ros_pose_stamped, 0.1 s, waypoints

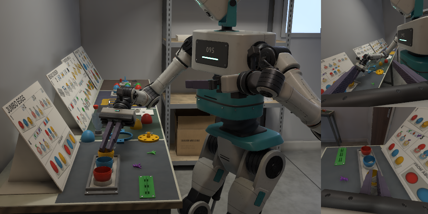R 600 9 861, 59 56 -57, 69 -73 0, 15. L 348 241 1110, 4 -99 -15, -100 -4 0, 128. Base. Camera 1081 1181 1325, -50 -83 -24, -86 51 1
right_pose: {position: {x: 0.5995, y: 0.0091, z: 0.8610}, orientation: {x: -0.825, y: -0.327, z: -0.428, w: 0.172}}
right_gripper: {position: 0.0152}
left_pose: {position: {x: 0.3477, y: 0.2408, z: 1.1099}, orientation: {x: 0.545, y: -0.527, z: 0.471, w: 0.451}}
left_gripper: {position: 0.1280}
base: {forward: 0.0000, left: 0.0000, turn_left: 0.000}

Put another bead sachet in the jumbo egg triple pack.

right_pose: {position: {x: 0.5998, y: 0.0088, z: 0.8607}, orientation: {x: -0.825, y: -0.326, z: -0.428, w: 0.171}}
left_pose: {position: {x: 0.3474, y: 0.2411, z: 1.1096}, orientation: {x: 0.545, y: -0.528, z: 0.470, w: 0.452}}
